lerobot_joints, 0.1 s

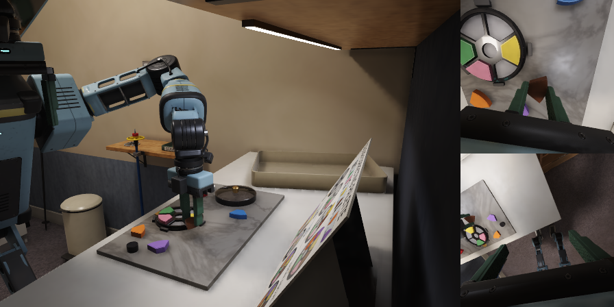R joints 155 5 -89 76 -59 101 -106, 464 27 1119, 0 0 -100, 0 -100 0, 110. L joints -24 128 39 103 106 -64 127, 513 352 844, 1 0 -100, 100 -2 1, 32. Torso joints 340. Base. Camera 1040 -140 1200, -61 75 -26, 78 63 -1
{"right_j1.pos": 154.6, "right_j2.pos": 5.3, "right_j3.pos": -89.4, "right_j4.pos": 75.8, "right_j5.pos": -58.7, "right_j6.pos": 100.9, "right_j7.pos": -106.1, "right_grip.pos": 100, "left_j1.pos": -24.2, "left_j2.pos": 128.0, "left_j3.pos": 39.3, "left_j4.pos": 102.6, "left_j5.pos": 106.3, "left_j6.pos": -64.0, "left_j7.pos": 126.7, "left_grip.pos": 29, "t1.pos": 340.0, "forward.pos": 0.0, "left.pos": 0.0, "turn_left.pos": 0.0}

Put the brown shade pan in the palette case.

{"right_j1.pos": 154.5, "right_j2.pos": 5.3, "right_j3.pos": -89.4, "right_j4.pos": 75.9, "right_j5.pos": -58.7, "right_j6.pos": 100.8, "right_j7.pos": -106.1, "right_grip.pos": 100, "left_j1.pos": -21.6, "left_j2.pos": 121.9, "left_j3.pos": 38.8, "left_j4.pos": 110.1, "left_j5.pos": 101.6, "left_j6.pos": -66.6, "left_j7.pos": 107.1, "left_grip.pos": 26, "t1.pos": 341.1, "forward.pos": -0.2, "left.pos": 0.1, "turn_left.pos": 0.0}
